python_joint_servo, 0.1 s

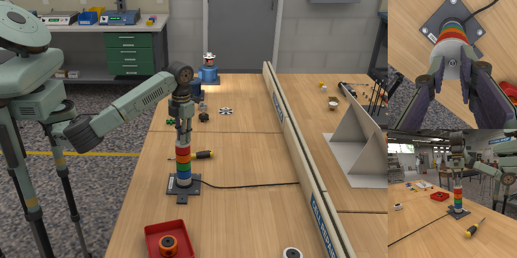R joints 57 111 -70 88 -68 110 -9, 715 -79 219, 0 0 -100, 74 -68 0, 19. Torso joints 573. Base. Camera 838 -1132 848, -7 87 -49, 100 7 -2
arm.servo_j([0.999, 1.935, -1.213, 1.540, -1.195, 1.919, -0.155])
arm.gripper.move(0.019)
torso.move(0.573)
base.move(0.000, 0.000, 0.000)

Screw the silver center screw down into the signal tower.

arm.servo_j([0.995, 1.928, -1.206, 1.539, -1.203, 1.926, -0.642])
